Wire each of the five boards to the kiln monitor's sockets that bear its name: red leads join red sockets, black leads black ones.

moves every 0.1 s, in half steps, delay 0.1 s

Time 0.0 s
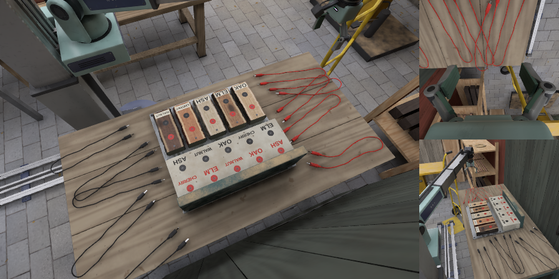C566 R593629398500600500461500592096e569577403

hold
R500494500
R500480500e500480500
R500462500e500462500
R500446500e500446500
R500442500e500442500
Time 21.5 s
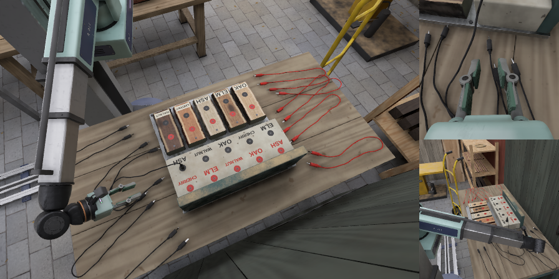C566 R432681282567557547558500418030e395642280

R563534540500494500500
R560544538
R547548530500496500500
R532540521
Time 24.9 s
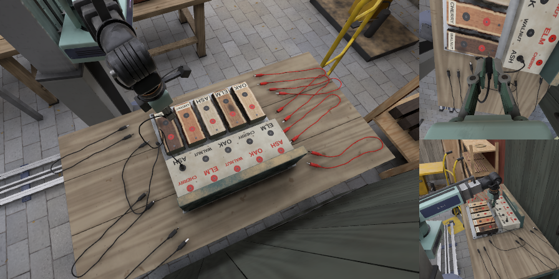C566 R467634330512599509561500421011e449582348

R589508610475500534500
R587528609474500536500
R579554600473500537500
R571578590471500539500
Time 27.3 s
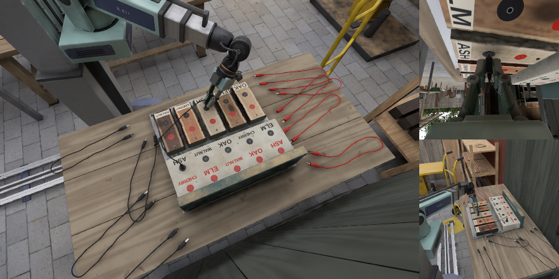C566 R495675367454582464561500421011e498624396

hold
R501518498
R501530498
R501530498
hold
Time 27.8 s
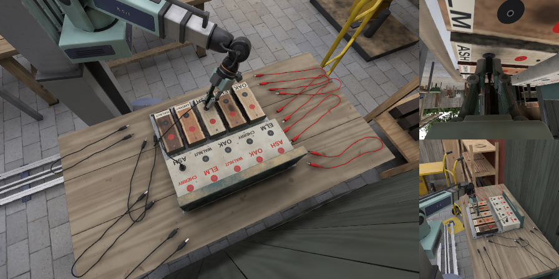C566 R495675367454581464561500421011e499625396

R501510498
R501500498
R501498498
hold
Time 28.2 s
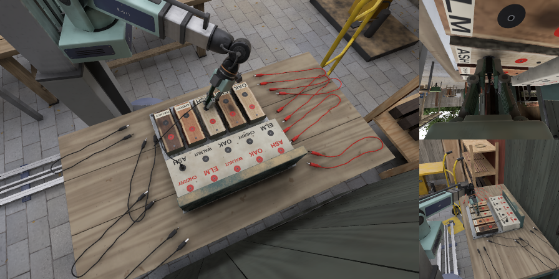C566 R495677367454581464561500421011e499626396

hold
hold
R501498498500500500518
hold
hold
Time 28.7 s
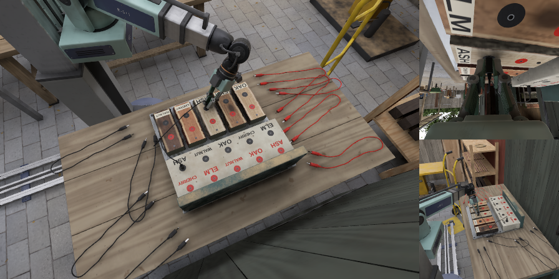C566 R495677367454582465561500421011e498626396

hold
hold
hold
R505488504503500497500
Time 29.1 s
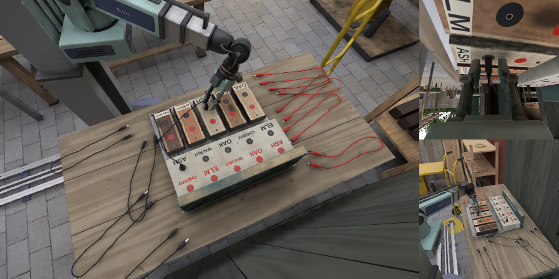C566 R496676367454582465561500421029e499626396

R516466513506500492500
R522436518513500484500
R525406520518500474500
R509394508524498468500
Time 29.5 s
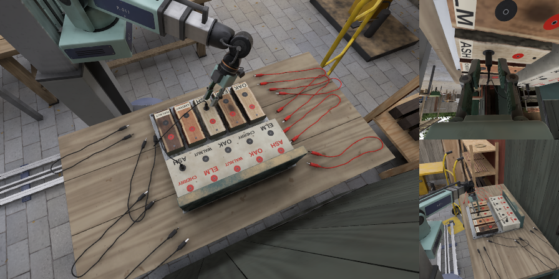C566 R497672368457584467561500421030e499621396

R483400489527498463500
R454418465530498460500
R427438444531500458500
R407456428531500458500
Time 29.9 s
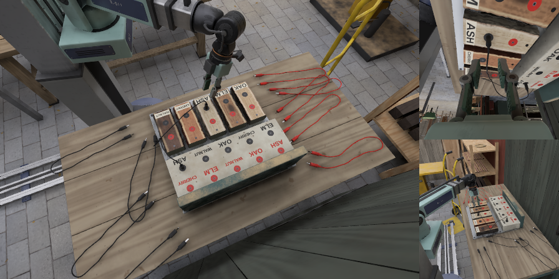C566 R496656367474595480562500421029e489603390

R394472418529500461500
R390486414527498463500
R385494413526498464500
R384502414525500466500
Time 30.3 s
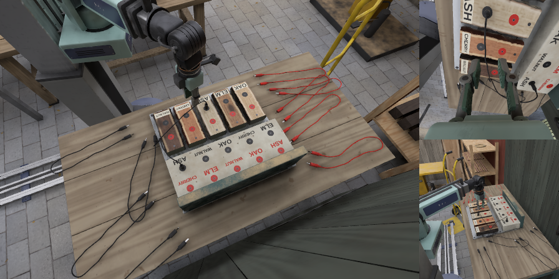C566 R479650353499600499562500422029e464596373

R381510415525500469500
R382516418525500469500
R382522418524498468500
R381528422525500466500
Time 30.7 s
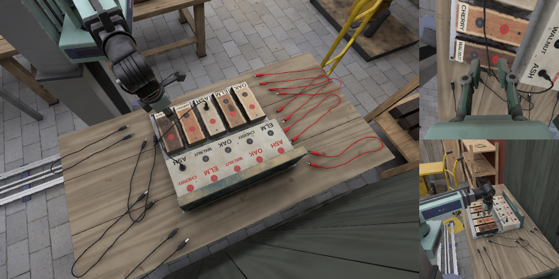C566 R460652339517598514562501422029e441597355

R380536426525500466500
R380544432526500467500
R382554436528498466500
R384564443529498464500
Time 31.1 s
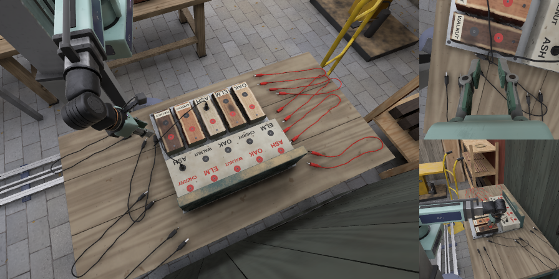C566 R441658327535589528563500422029e418605337

R386572450530498463500
R395580459530500463500
R405586468530500463500
R426580477529498464500
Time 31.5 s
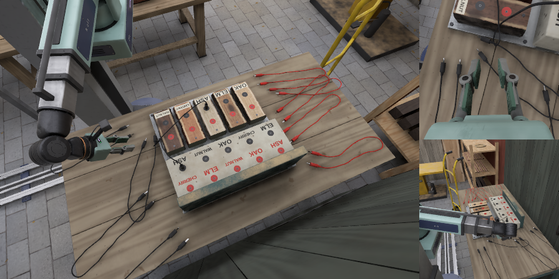C566 R425668319550576541563500423029e396621321

R452566487524498470500
R474544494518498478500
R488524498
hold
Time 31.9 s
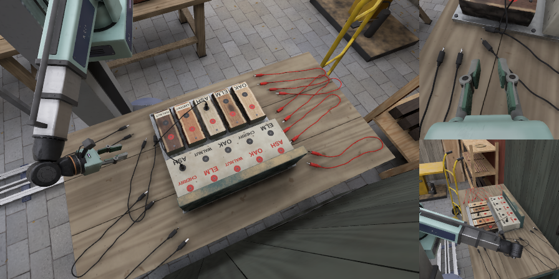C566 R416680316563558552564500423029e382639311

hold
hold
R523506516495490506500
R545512531490478510500
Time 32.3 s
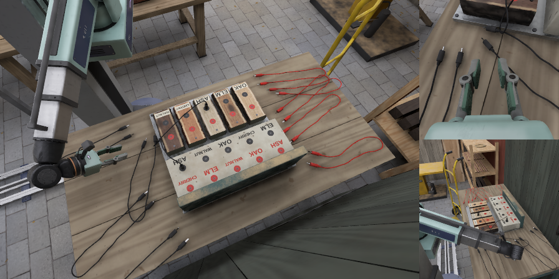C566 R415680316563557552564500423029e381641310

R562520545486468514500
R566528548483462515500
R560538546483464515500
R551546541486466512500
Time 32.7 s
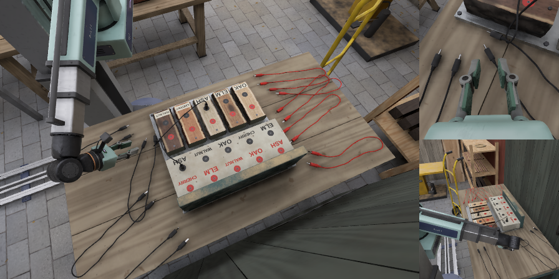C566 R423683322551564557574500433029e393640314

R536544529491478508500
R522536518
R509522508497496503500
hold
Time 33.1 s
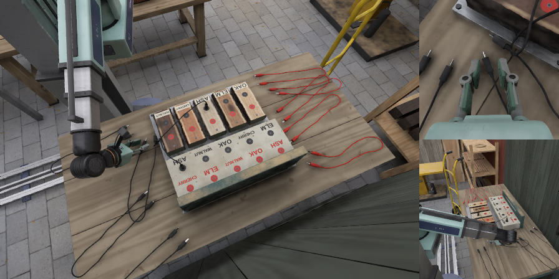C566 R430690328539570559584500445029e405642318

R502504501
hold
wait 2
R500500500500500500470
hold
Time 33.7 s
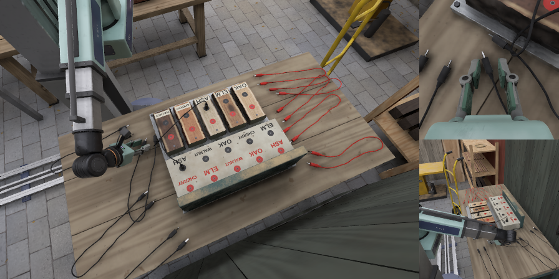C566 R430691328538571559584500445029e406643318

hold
hold
hold
hold
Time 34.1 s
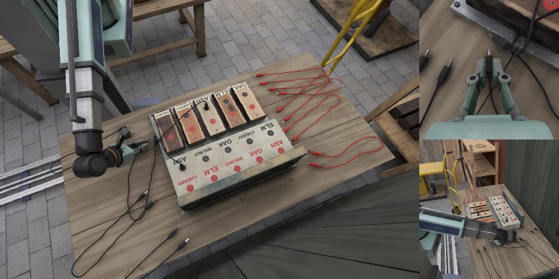C566 R430691328538571559584500445011e406643318

R499492502496500502500
R500478503489502507500
R498458506479506514500
R497438510471508520500
